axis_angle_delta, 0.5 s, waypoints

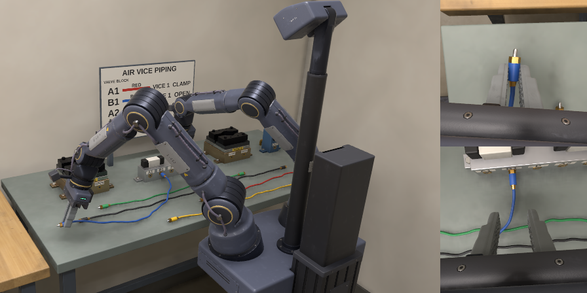R 557 64 148, 36 0 -93, 0 -100 0, 32. L 408 526 65, 4 34 -94, 99 -12 0, 12. Base. Camera -858 959 861, 73 -57 -38, -59 -80 7

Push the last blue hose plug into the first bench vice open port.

right position: 0.0 0.0 0.0
left position: 4.3 -5.9 10.2; rotation: 0.00 0.00 -1.00 27.6; gripper: 0.0
base: 0.0 0.0 0.0
